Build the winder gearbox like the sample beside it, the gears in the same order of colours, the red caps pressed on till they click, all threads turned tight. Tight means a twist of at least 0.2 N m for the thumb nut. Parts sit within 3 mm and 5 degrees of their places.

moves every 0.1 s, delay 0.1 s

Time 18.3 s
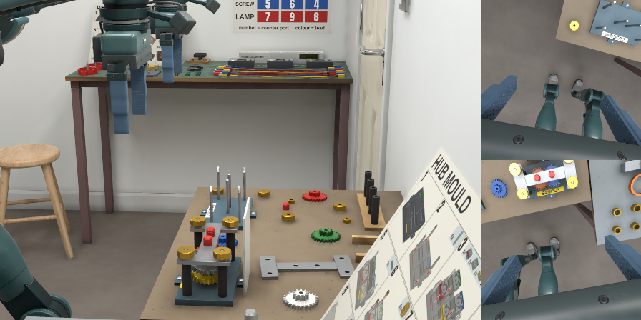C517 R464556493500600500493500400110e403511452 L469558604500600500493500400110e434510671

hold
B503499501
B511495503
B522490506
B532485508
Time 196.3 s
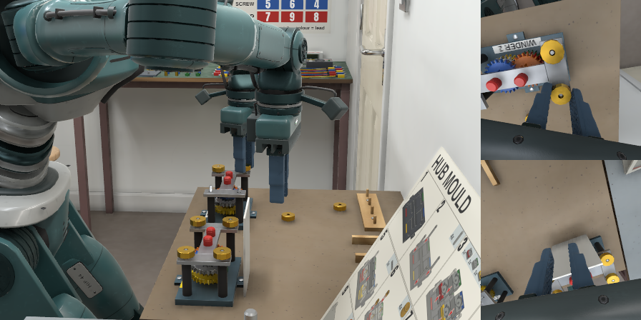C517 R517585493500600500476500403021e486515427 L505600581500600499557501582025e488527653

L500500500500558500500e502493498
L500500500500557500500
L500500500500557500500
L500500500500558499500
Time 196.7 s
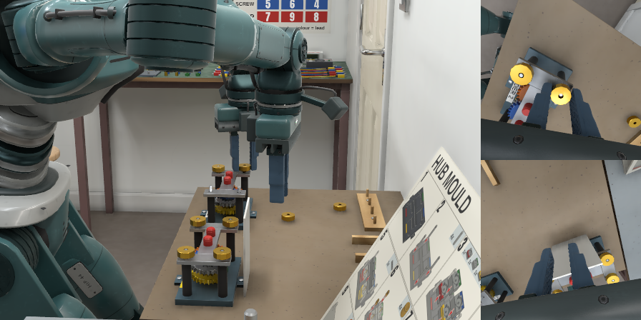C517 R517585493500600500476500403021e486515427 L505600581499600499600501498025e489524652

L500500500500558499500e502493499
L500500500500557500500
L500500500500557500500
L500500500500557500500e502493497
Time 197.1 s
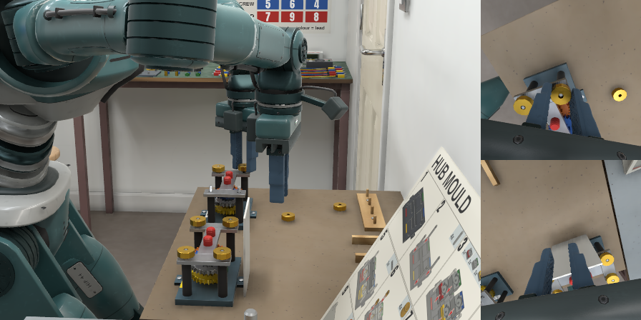C517 R517585493500600500476500403021e486515427 L505601581499600499562500421025e489521652

L500500500500558500500
L500500500500558499500
L500500500500558499500
L500500500500557500500
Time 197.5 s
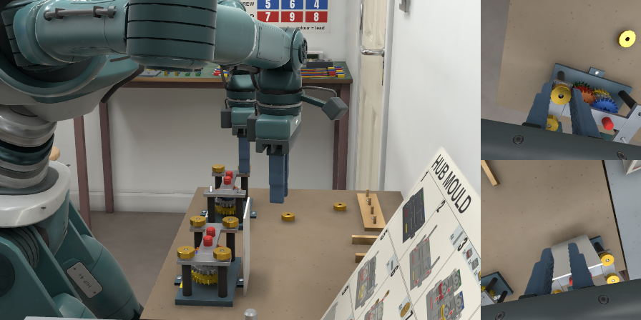C517 R517585493500600500476500403021e486515427 L505601581500600499479499402025e490519651

L500500500500557500500e502493496
L500500500500558500500
L500500500500554500500
L500500500500538500500
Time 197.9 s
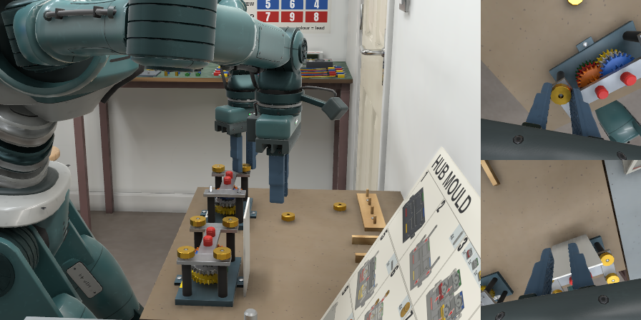C517 R517585493500600500476500403021e486515427 L505601582499600499417499444025e490517650

L500500500500521500510
L500500499500509500508
hold
hold
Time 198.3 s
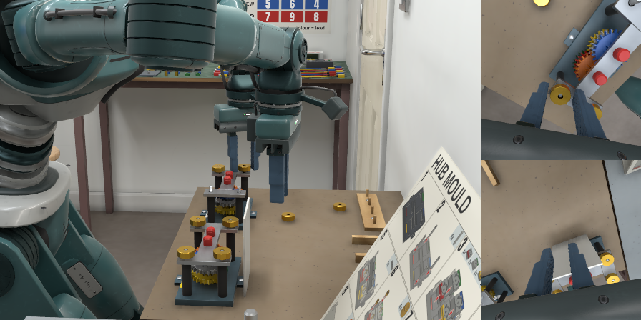C517 R517585493500600500476500403021e486515427 L505601581499600499404499470033e491516650

L500500500500496500500
L500500500500476500500
L500500501500453500500e499502501
L500500501500443500500
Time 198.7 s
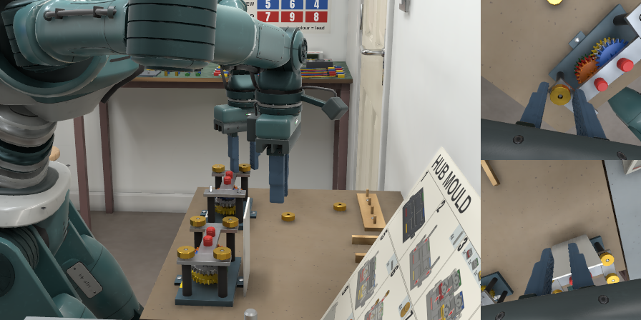C517 R517585493500600500476500403021e486515427 L505601581499600499422499438033e490517650

L500500500500442500500
L500500500500442500500e499505502
L500500500500442500500
L500500500500442500500e499504502
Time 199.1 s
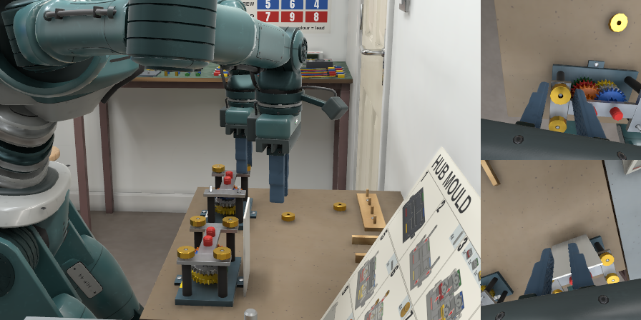C517 R517585493500600500476500403021e486515427 L505601581500600500487500401033e490519651

L500500500500441500500
L500500500500442500500
L500501500499442500500e498505502
L500500500499442500500
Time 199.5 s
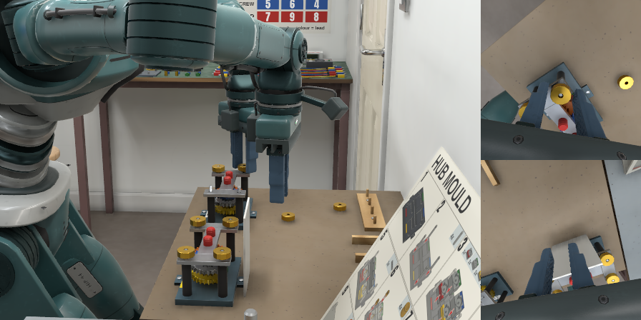C517 R517585493500600500476500403021e486515427 L505601581500600499577500436033e489522652

L500500500500441500500
L500500500500441500500e499503502
L500500500500442500500
L500500500500442500500
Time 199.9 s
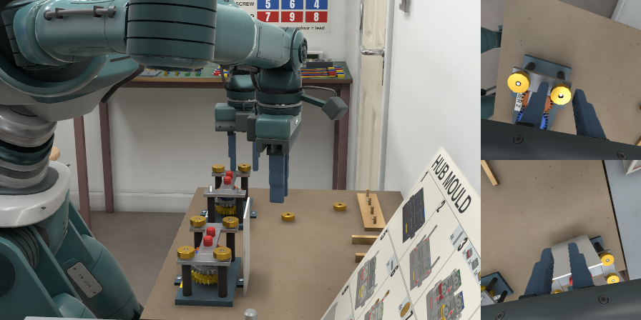C517 R517585493500600500476500403021e486515427 L505601581500600499600500509033e489523652

L500500501500442500500
L500500500500442500500e498506503
L500500500500442500500
L500500500500442500500e499504501
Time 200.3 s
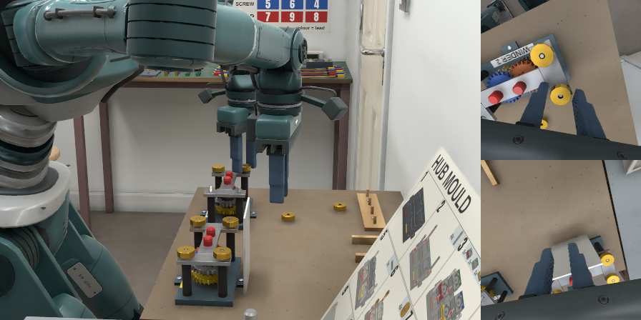C517 R517585493500600500476500403021e486515427 L505600581500600500547500588033e488527653

L500500500500441500500
L500500500500442500500
L500501500500442500500e498506502
L500501500500442500500
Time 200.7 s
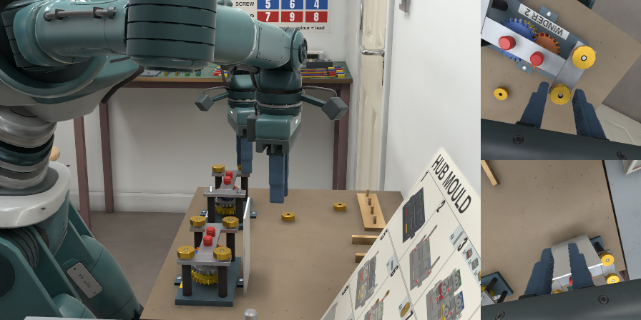C517 R517585493500600500476500403021e486515427 L505601581499600500460500592033e487530653

L500500500500442500500
L500500500500442500500e498507501
L500500500500446500467
L500500500500466500500
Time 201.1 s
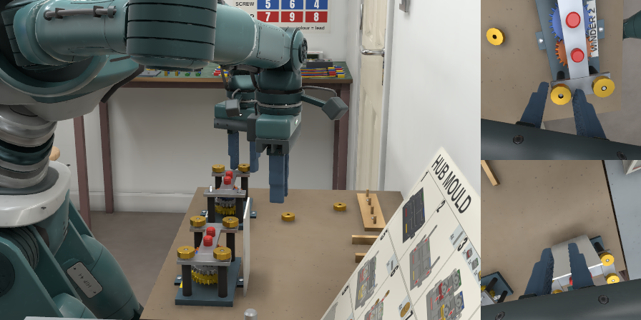C517 R517585493500600500476500403021e486515427 L505601581499600500408500538032e487532654

hold
L500500500500499500500
hold
L500500500500500500500
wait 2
L500500500500524500500e502494499
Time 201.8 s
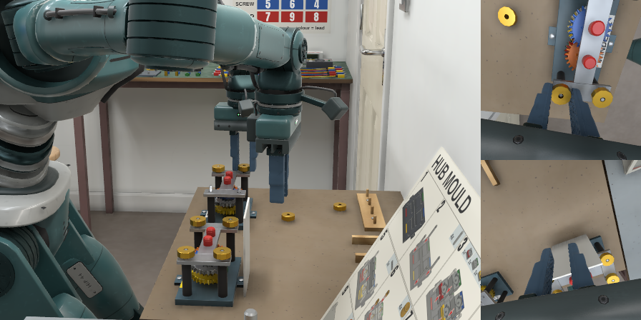C517 R517585493500600500476500403021e486515427 L505601581499600500402500519023e486533654

L500500500500549500500
L500500500500557500500
L500500500500557500500
L500500500500558500500e502491500
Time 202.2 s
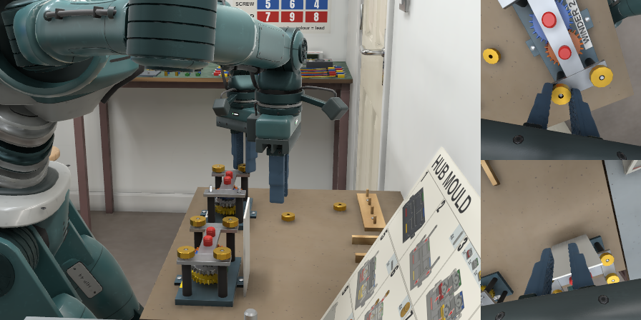C517 R517585493500600500476500403021e486515427 L505601581499600499437500578023e487531654

L500500500500557500500
L500500500500557500500
L500500500500558500500
L500500500500557500500e502491499
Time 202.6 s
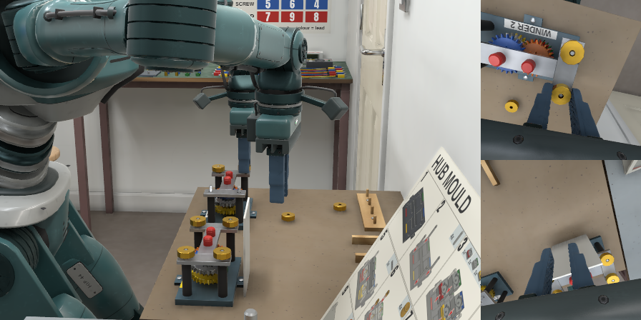C517 R517585493500600500476500403021e486515427 L505601581499600499519501598023e488528653

L500500500500557500500
L500500500500558500500
L500500500500557500500
L500500500500558500500e501494500
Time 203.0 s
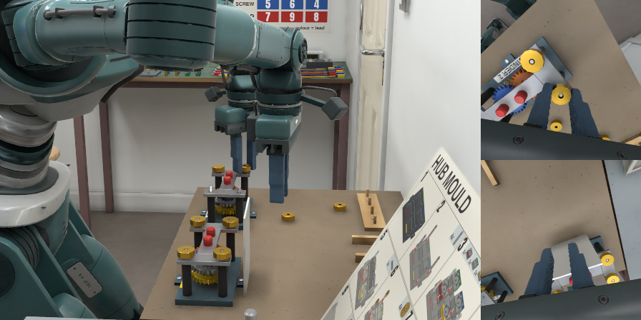C517 R517585493500600500476500403021e486515427 L505601581499600500588501547023e489525652

L500500500500557500500
L500500500500557500500
L500500500500558500500e502492499
L500500500500558500500
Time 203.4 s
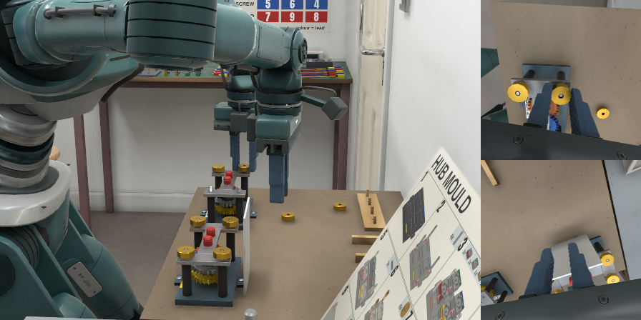C517 R517585493500600500476500403021e487514427 L505601581499600500588501452023e489522652

L500500500500557500500
L500500500500557500500
L501500500500557500500e502493497
L501500500500557500500
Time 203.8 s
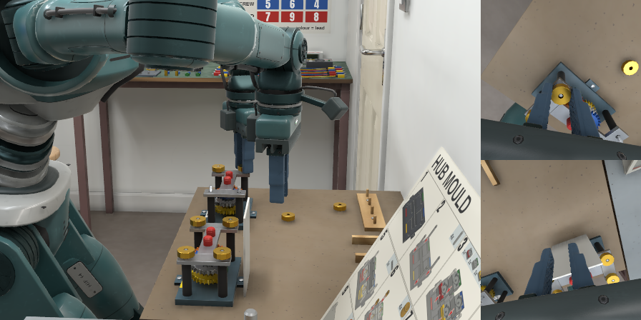C517 R517585493500600500476500403021e487515427 L505601581499600500520500402023e490520651

L501500500500557500500
L501500500500558500500
L501500500500558500500e501493499
L501500500500557500500
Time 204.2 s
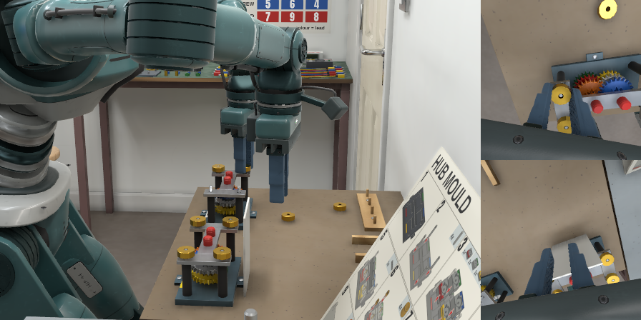C517 R517585493500600500476500403021e486515427 L505601582499600500437499422023e491517650

L501500499500554500500
L500500499500539500500
L500500499499521500510
L500500499499509500500
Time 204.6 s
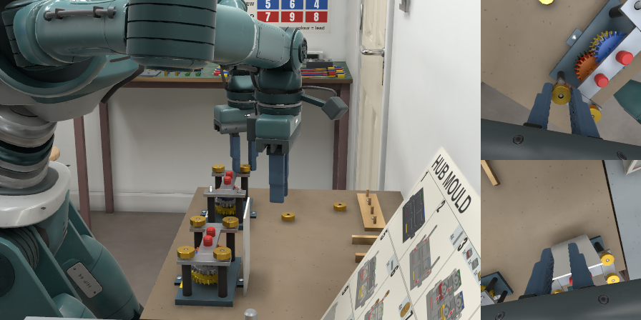C517 R517585493500600500476500403021e486515427 L505601581499600499404499471026e491516650

hold
hold
L500500500500495500500
L500500500500475500500e501497498
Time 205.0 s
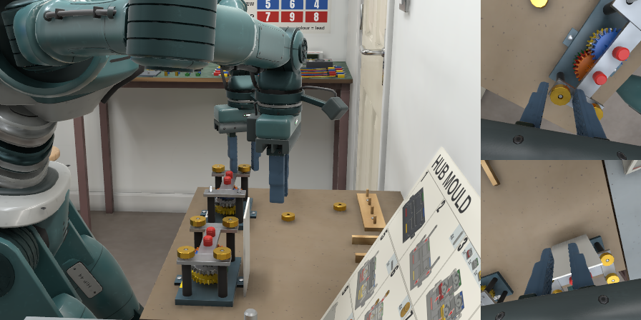C517 R517585493500600500476500403021e486515427 L505601581499600499404499472033e491516650

L500500501500453500500
L500500501500443500500
L500500500500441501500
L500500500500442500500
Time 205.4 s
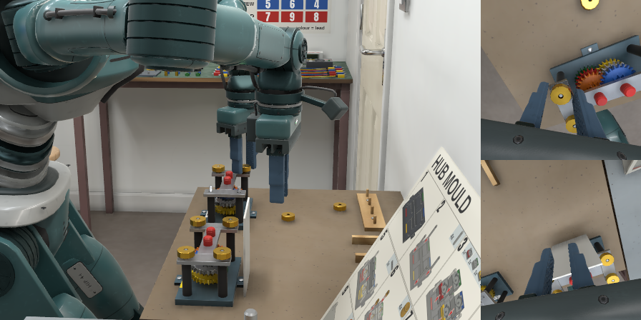C517 R517585493500600500476500403021e486515427 L505601581499600499454499411033e490518650

L500500500500442500500e499503502
L500500500500442500500
L500500500500441500500
L500500500500441500500
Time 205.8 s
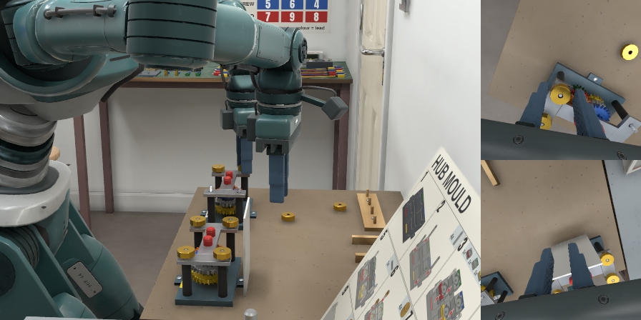C517 R517585493500600500476500403021e487514427 L505601581500600500530500405033e490519651

L500500500500441500500e498504503
L500500500499441500500
L500500500500442500500
L500500500500442500500e499504502
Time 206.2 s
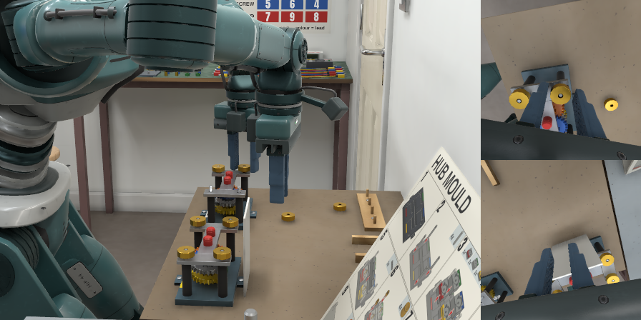C517 R517585493500600500476500403021e486515427 L505601581500600499593500464033e489522652

L500500500500442500500
L500500500500442500500
L500501500500441500500e499505501
L500500500500441500500
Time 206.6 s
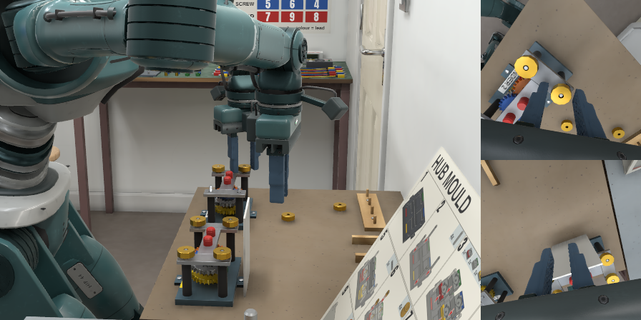C517 R517585493500600500476500403021e486515427 L505601581500600500586501550033e489525652

L500500500500441500500
L500500501500442500500
L500500500500442500500e498506502
L500500500500442500500
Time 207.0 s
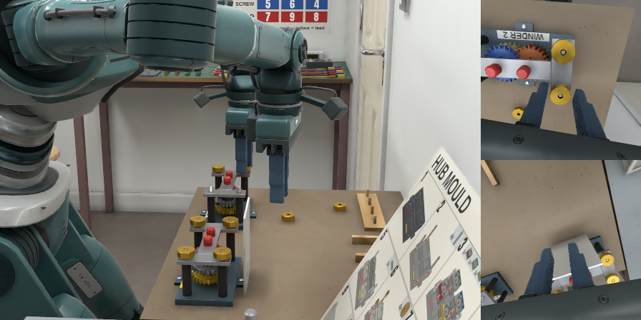C517 R517585493500600500476500403021e486515427 L505601581499600500503500600033e488529653

L500501500500442500500e499505500
L500500500500442500500
L500500500500442500500
L500500500500441500500e498507501
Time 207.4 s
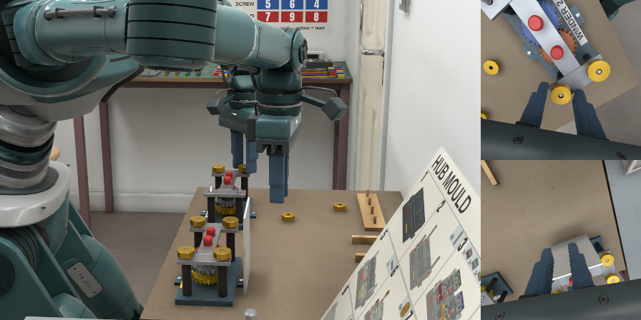C517 R517585493500600500476500403021e487515427 L505601581499600499424500565033e487532654

L500500500500445500467
L500500500500467500500
L500500500500489500500
L500500500
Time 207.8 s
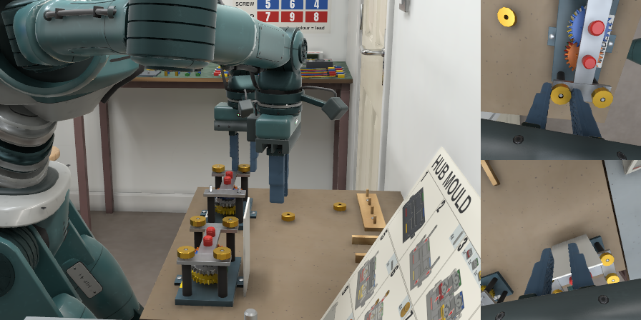C517 R517585493500600500476500403021e486515427 L505601581499600499402499519025e486533654

hold
hold
L500500500500525500500e502494499
L500500500500549500500
L500500500500557500500
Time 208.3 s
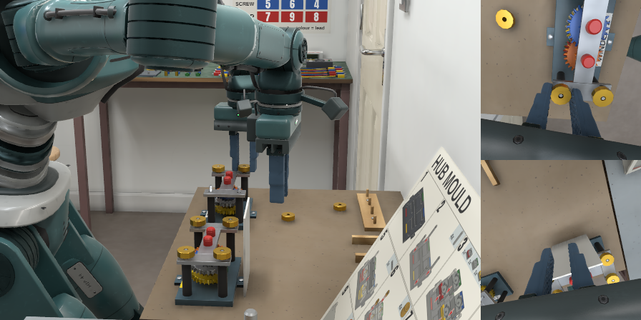C517 R517585493500600500476500403021e486515427 L505601581499600499410500543025e487532654

L500500500500557500500
L500500500500557500500e502491500
L500500500500557499500
L500500500500557499500
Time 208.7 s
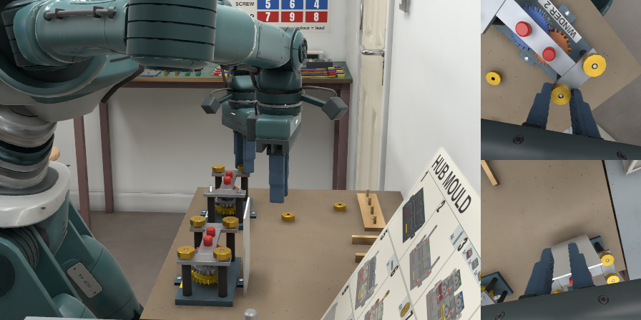C517 R517585493500600500476500403021e486515427 L505601581499600499465500594025e487529653

L500500500500558500500
L500500500500557500500e502491499
L500500500500558500500
L500500500500558500500
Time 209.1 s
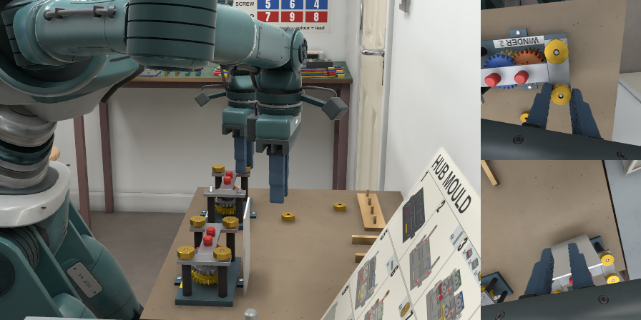C517 R517585493500600500476500403021e486515427 L505601581499600499549501587025e488527653

L500500500500558500500
L500500500500557500500
L500500500500557500500e502491499
L500500500500557500500
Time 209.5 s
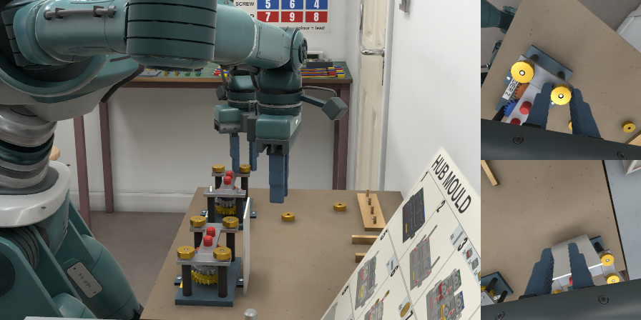C517 R517585493500600500476500403021e487515427 L505601581499600499599501517025e489525652

L500500500500558500500
L500500500500558499500
L500500500500557499500e501493499
L500500500500558500500
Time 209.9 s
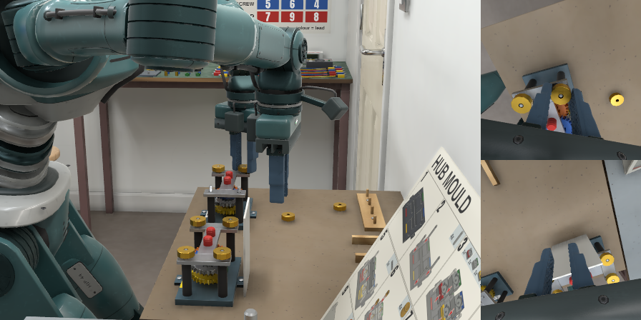C517 R517585493500600500476500403021e486515427 L505601581499600499576500435025e489522652

L500500500500558500500
L500500500500558500500
L500500500500557500500e502492497
L500500500500557500500
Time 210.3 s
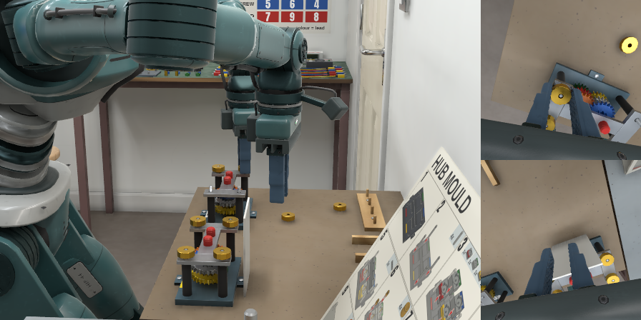C517 R517585493500600500476500403021e487515427 L505601581499600499498499400025e490519651

L500500500500558499500
L500500500500558499500
L500500500500554500500
L500500500501539500500
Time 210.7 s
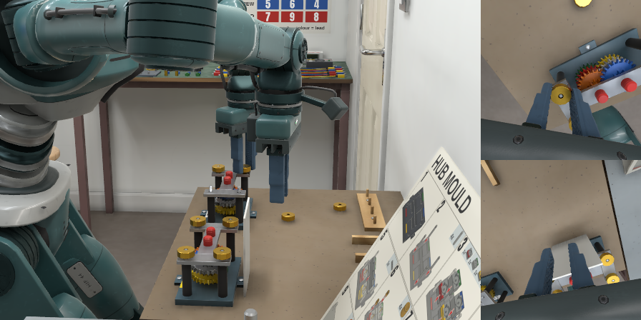C517 R517585493500600500476500403021e487515427 L505601582500600499416499446025e490517650

L500500499500521500510
L500500499500509500508
hold
hold
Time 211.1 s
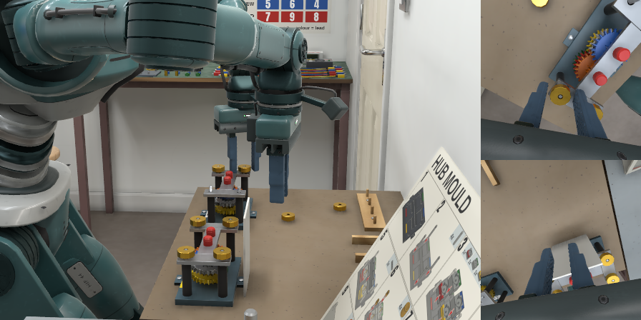C517 R517585493500600500476500403021e487515427 L505601581499600499404499473033e491516650

L501500500500496500500
L500500500500476500500e500499500
L500500500500454500500
L500499500500445500500
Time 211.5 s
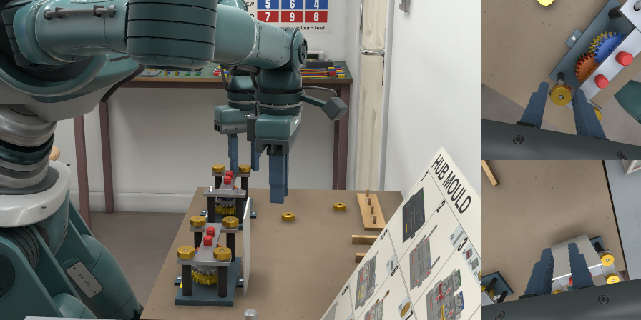C517 R517585493500600500476500403021e486515427 L505601581499600499414499450033e491517650

L500500501500443500500e499504501
L500501501500444500500
L500500500500444500500
L500500500500443500500
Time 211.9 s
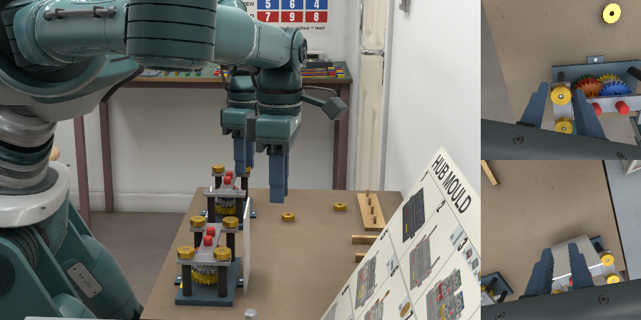C517 R517585493500600500476500403021e486515427 L505601581500600500471500404033e490518650

L500500500500444500500e499503502
L500500500499443500500
L500500500500443500500
L500500500500444500500
